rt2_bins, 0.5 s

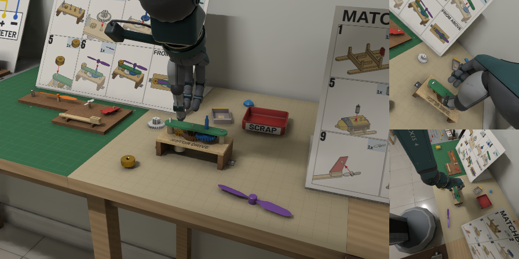R 553 15 96, 0 2 -100, 100 -2 0, 31, tips 16 24 124, 24 70 126, 6 69 125. Base. Camera -12 -189 364, 84 28 -46, 33 -94 2

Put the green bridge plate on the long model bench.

0 131 126 105 128 128 126 174 128 128 128 128 128 128 128 128 128 128 128 128
